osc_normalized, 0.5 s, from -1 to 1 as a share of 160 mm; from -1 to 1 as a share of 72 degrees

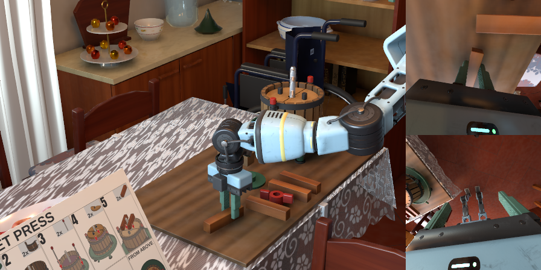R 419 -100 418, 0 0 -100, 0 -100 0, 110. L 234 774 39, -1 0 -100, -99 -11 1, 23. Base. Camera -861 1655 906, 73 -54 -42, -60 -80 -3

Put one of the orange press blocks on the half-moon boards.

[0.000, 0.000, 0.000, 0.000, 0.000, 0.000, -1.00, 0.015, -0.030, 0.195, 0.000, 0.000, 0.014, 0.77, 0.000, 0.000, 0.000]
